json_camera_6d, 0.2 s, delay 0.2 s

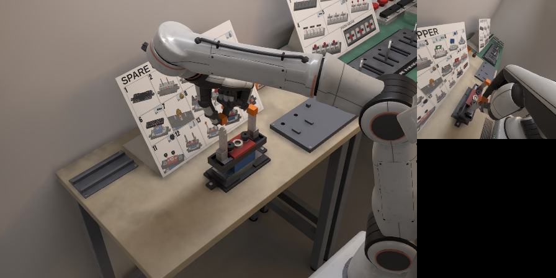R 31 -59 1138, 5 73 68, 74 -48 46, 3, tips 21 49 176, 23 83 178, 9 64 89, -15 61 80, -31 60 72. Base. Camera 942, -4 -74 -67
{"arm": {"position": [0.031, -0.059, 1.138], "rotation": [-0.666, -0.484, 0.568, 0.744, -0.484, 0.460], "gripper": 0.003, "thumb": [0.021, 0.049, 0.176], "index": [0.023, 0.083, 0.178], "middle": [0.009, 0.064, 0.089], "ring": [-0.015, 0.061, 0.080], "little": [-0.031, 0.060, 0.072]}, "base": [0.000, 0.000, 0.000]}

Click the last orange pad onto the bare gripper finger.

{"arm": {"position": [0.031, -0.051, 1.146], "rotation": [-0.667, -0.486, 0.564, 0.743, -0.480, 0.466], "gripper": 0.000, "thumb": [0.022, 0.063, 0.172], "index": [0.025, 0.070, 0.174], "middle": [0.009, 0.064, 0.089], "ring": [-0.015, 0.061, 0.079], "little": [-0.031, 0.060, 0.072]}, "base": [0.000, 0.000, 0.000]}
